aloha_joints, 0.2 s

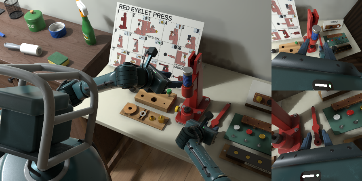R joints 57 23 -83 85 6 -60 -101, 621 -72 823, 81 3 -58, 4 -100 0, 36. L joints 62 21 -51 115 27 -93 -132, 544 41 1076, 79 -21 -58, -25 -97 0, 48. Torso joints 380. Base. Camera -99 -454 1877, 48 51 -72, 65 -75 -10
[1.084, 0.366, -0.883, 2.004, 0.473, -1.621, -2.301, 0.44, 0.997, 0.401, -1.444, 1.476, 0.112, -1.052, -1.764, 0.32, 0.380, 0.000, 0.000, 0.000]

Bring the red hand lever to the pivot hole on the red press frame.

[1.084, 0.366, -0.882, 2.004, 0.473, -1.620, -2.301, 0.44, 0.997, 0.382, -1.445, 1.428, 0.111, -1.021, -1.767, 0.32, 0.380, 0.000, 0.000, 0.000]
